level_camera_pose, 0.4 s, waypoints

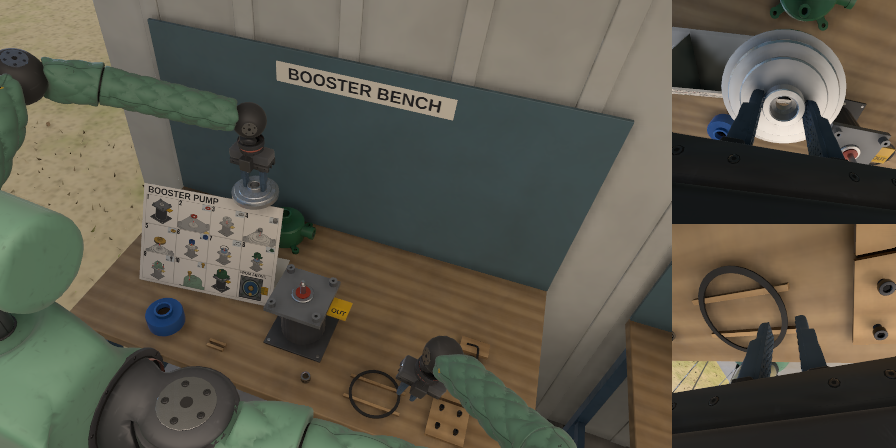R 223 1192 628, -24 97 9, 91 26 -33, 24. L -189 936 1106, 0 100 0, 94 0 -35, 42. Base. Camera 1997, 3 70 71, 100 -4 0
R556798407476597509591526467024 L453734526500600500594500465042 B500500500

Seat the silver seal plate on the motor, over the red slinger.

L472736493500600500594500465032
